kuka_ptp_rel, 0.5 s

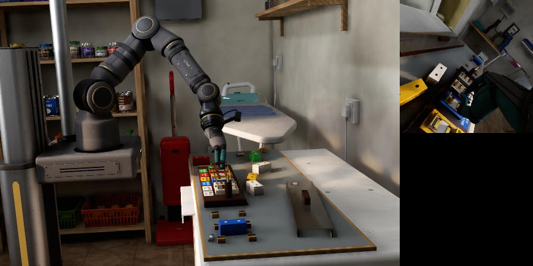R joints -35 42 -59 118 -3 26 83, 417 -206 68, 5 -1 -100, -4 -100 1, 0, tips 15 30 90, 16 47 91, 6 37 53. Torso joints 589. Base. Camera 304 -1425 399, 5 98 -18, 100 -6 -4

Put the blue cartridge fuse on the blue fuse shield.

PTP_REL {A1 0.18, A2 -0.03, A3 0.35, A4 0.68, A5 -0.33, A6 -1.68, A7 -0.64}
